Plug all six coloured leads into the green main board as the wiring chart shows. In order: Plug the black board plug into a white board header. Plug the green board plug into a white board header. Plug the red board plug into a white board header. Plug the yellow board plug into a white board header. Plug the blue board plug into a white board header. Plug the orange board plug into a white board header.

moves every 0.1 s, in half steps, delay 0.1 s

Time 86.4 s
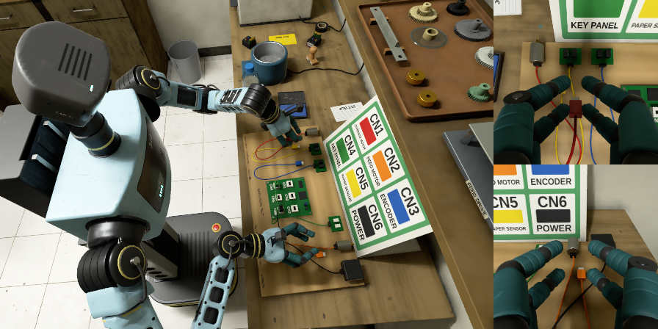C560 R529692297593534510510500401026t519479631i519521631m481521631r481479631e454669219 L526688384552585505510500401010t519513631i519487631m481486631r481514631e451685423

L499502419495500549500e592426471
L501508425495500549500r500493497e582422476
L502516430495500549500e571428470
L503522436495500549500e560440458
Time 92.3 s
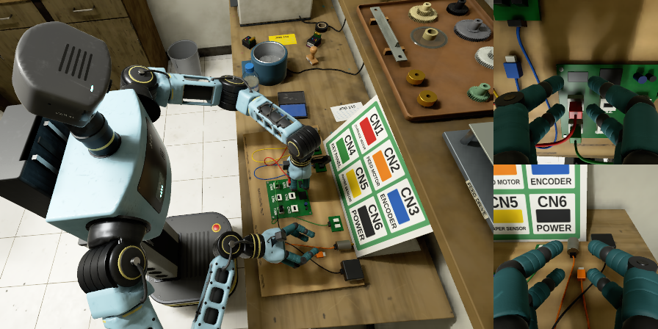C560 R529692297593534510510500401026t519479631i519521631m481521631r481479631e454669219 L527706353501600501509501400025t519521631i519480631m481479631r481521631e476663410

L500424522503500469500
L498424532503500457500
L498432541504500453500
L495446549505500451500e471484572
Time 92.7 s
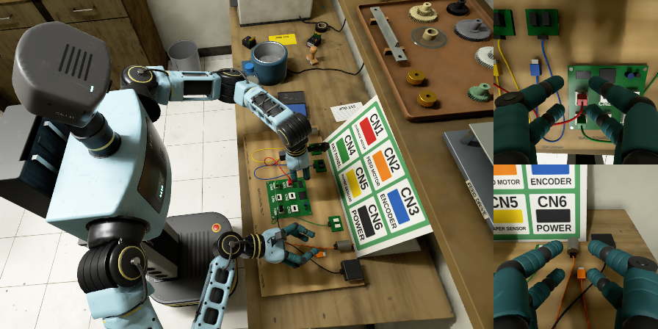C560 R529692297593534510510500401026t519479631i519521631m481521631r481479631e454669219 L528696356514599502510501400026t519521631i519479631m481479631r481521631e476660415

L493458555505500451500
L493472560505500451500
L493482564505500451500
L491492566505500451500
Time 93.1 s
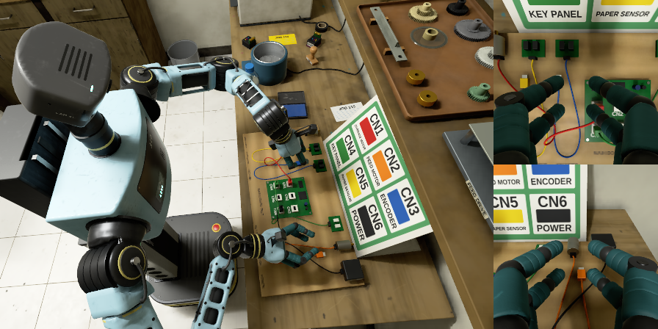C560 R529692297593534510510500401026t519479631i519521631m481521631r481479631e454669219 L528688365544590505510500400026t519521631i519479631m481479631r481521631e470658427

L490500567505498451500
L489510566505500451500
L487518565505500451500e411524562
L485526564506500449500e402532554
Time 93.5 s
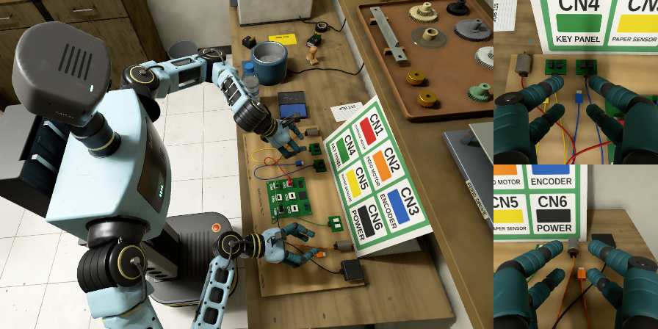C560 R529692297593534510510500401026t519479631i519521631m481521631r481479631e454669219 L528688376567574507511500401026t519521631i519479631m481479631r481521631e459659439

L483532560506500449500e398536544
L483536553506500449500e402532535
L482542548506500449500e404534524
L480546535504500448500e398556504
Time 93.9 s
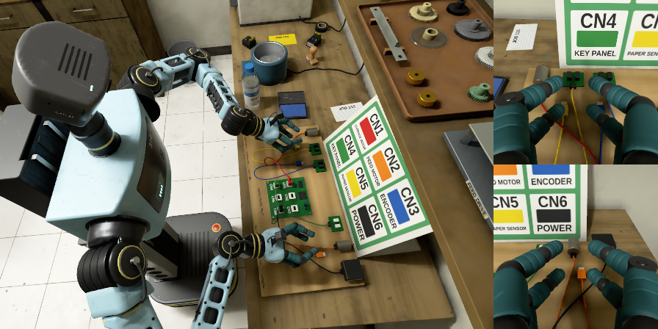C560 R529692297593534510510500401026t519479631i519521631m481521631r481479631e454669219 L526692386584553509511500401026t519521631i519479631m481479631r481521631e444664447

L481548526503500450500e384582481
L479546518505500458500e388590464
L481540514505500470500e401580458
L486530510505498482500e432554466
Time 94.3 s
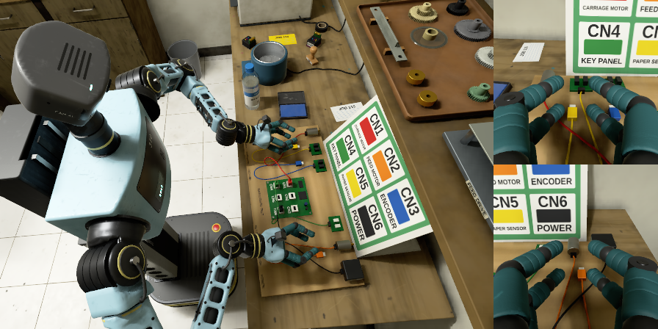C560 R529692297593534510510500401026t519479631i519521631m481521631r481479631e454669219 L524699390595530509510499401026t519521631i519479631m481479631r481521631e427674446

hold
hold
hold
hold
